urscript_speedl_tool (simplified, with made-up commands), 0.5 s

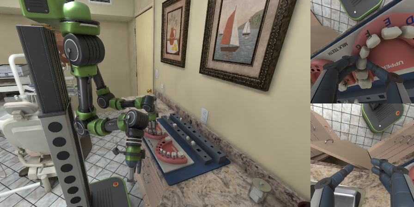R -79 503 446, 0 100 0, 12 0 99, 41, tips 0 -29 146, 12 28 146, -12 28 147. L 0 569 891, 12 98 -15, 22 12 97, 15, tips 0 16 144, 12 -17 146, -12 -17 146. Base. Camera 634, 0 37 93, 100 -1 0

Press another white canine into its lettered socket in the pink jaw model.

right: speedl(in_tool([0.003, 0.000, -0.001, 0.00, 0.00, 0.00]), a=5)
right: rq_move(173)
right: set_thumb([0.000, 0.000, 0.000])
right: set_index([0.000, 0.000, 0.000])
right: set_middle([0.000, 0.000, 0.000])
left: speedl(in_tool([0.006, 0.002, 0.020, 0.00, 0.00, 0.00]), a=5)
left: rq_move(254)
left: set_thumb([0.000, -0.004, -0.004])
left: set_index([0.000, -0.003, 0.002])
left: set_middle([0.000, -0.003, 0.003])
set_base([0.000, 0.000, 0.000])
